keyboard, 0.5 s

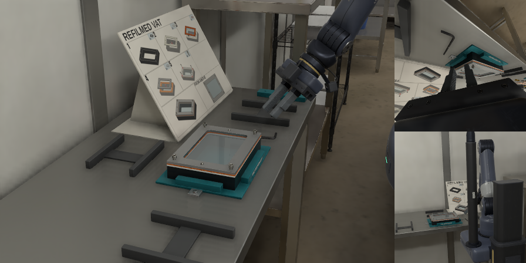R 176 435 1114, -66 73 -18, 45 18 -88, 22. Base. Camera 1382, 0 40 91, 100 1 0

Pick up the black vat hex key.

> d14 f24 w26 k12 e24 j10
